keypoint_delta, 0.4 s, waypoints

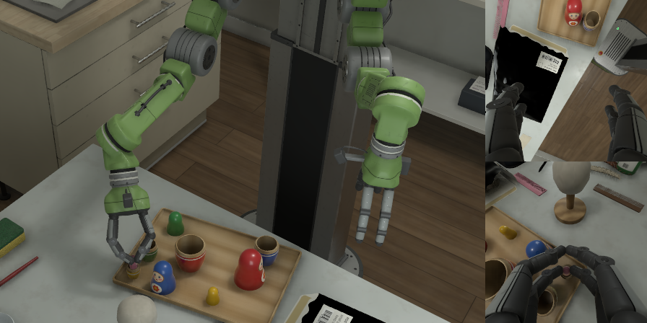R -170 1170 1056, 15 76 -63, -97 0 -24, 0, tips 18 -7 146, 18 7 146, -18 12 147, -18 -12 147. L 291 988 1029, -5 100 -3, 12 4 99, 126, tips 18 74 147, 18 -74 147, -18 -74 147, -18 74 147. Base. Camera 1247, 3 65 76, 100 -5 0

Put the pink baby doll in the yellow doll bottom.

R500516501499501500499501500t500498500i500501499m500497499r500502499 L500500500500501499500500499 B500500500
